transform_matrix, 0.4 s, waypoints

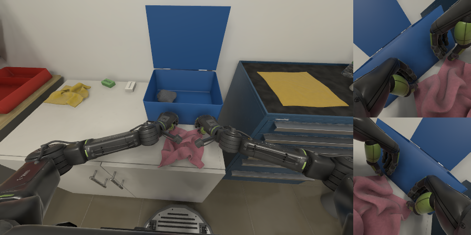R 499 -85 49, 33 20 -92, 88 28 38, 10, tips 15 34 124, 21 59 125, 4 59 125, -12 60 122, -27 62 109. L 512 34 48, 34 -19 -92, -88 28 -38, 9, tips 15 -35 125, 21 -59 126, 4 -59 126, -12 -60 122, -28 -62 110. Base. Head 3 49. Camera 100 3 581, 66 3 -75, 5 -100 0
right matrix: -0.334 0.881 0.334 0.499 0.939 0.282 0.196 -0.085 0.078 0.379 -0.922 0.049; gripper: 0.010; thumb: 0.015 0.034 0.124; index: 0.021 0.059 0.125; middle: 0.004 0.059 0.125; ring: -0.012 0.060 0.122; little: -0.027 0.062 0.109
left matrix: -0.334 -0.880 0.337 0.512 -0.939 0.282 -0.195 0.034 0.077 -0.381 -0.921 0.048; gripper: 0.009; thumb: 0.015 -0.035 0.125; index: 0.021 -0.059 0.126; middle: 0.004 -0.059 0.126; ring: -0.012 -0.060 0.122; little: -0.028 -0.062 0.110
base: 0.000 0.000 0.000
head: 0.049 0.850

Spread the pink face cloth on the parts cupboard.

right matrix: -0.334 0.881 0.334 0.501 0.939 0.282 0.195 -0.086 0.078 0.379 -0.922 0.049
left matrix: -0.334 -0.881 0.336 0.513 -0.940 0.282 -0.195 0.035 0.077 -0.381 -0.921 0.048; gripper: 0.010; middle: 0.004 -0.060 0.126
head: 0.048 0.850
